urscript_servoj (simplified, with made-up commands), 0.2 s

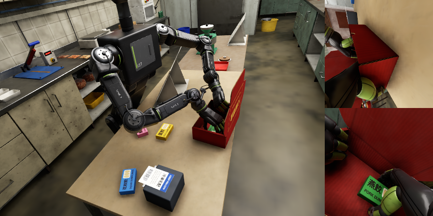R joints 45 19 -70 95 15 -77 64, 498 -13 801, 1 1 -100, 100 9 1, 74, tips 15 2 124, 20 91 126, 4 91 125, -12 91 122, -27 90 109. L joints 53 53 -89 107 13 -27 -11, 505 166 807, 73 17 -66, -11 99 13, 8, tips 15 -35 124, 21 -57 125, 4 -58 124, -13 -54 122, -28 -56 109. Torso joints 437. Base. Camera 782 -686 1455, -55 62 -56, 80 59 -14
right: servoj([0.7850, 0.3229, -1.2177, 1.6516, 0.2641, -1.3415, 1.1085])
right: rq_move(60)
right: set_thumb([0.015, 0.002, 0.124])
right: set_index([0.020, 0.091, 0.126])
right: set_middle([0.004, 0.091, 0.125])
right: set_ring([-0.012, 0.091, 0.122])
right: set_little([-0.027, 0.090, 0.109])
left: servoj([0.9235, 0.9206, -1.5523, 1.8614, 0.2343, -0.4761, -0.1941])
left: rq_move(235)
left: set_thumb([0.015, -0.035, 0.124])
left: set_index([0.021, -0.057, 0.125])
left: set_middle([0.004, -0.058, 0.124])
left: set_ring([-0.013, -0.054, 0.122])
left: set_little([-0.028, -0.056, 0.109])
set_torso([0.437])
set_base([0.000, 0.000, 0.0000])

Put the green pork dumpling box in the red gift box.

right: servoj([0.7936, 0.3230, -1.2106, 1.6671, 0.2737, -1.3617, 1.1043])
right: set_little([-0.028, 0.092, 0.108])
left: servoj([0.8832, 0.9186, -1.5270, 1.8536, 0.1712, -0.4708, -0.1772])
left: rq_move(255)
left: set_thumb([0.015, -0.038, 0.124])
left: set_index([0.021, -0.055, 0.125])
left: set_middle([0.004, -0.059, 0.124])
left: set_ring([-0.012, -0.053, 0.121])
left: set_little([-0.027, -0.056, 0.109])
set_base([0.000, 0.000, -0.0002])
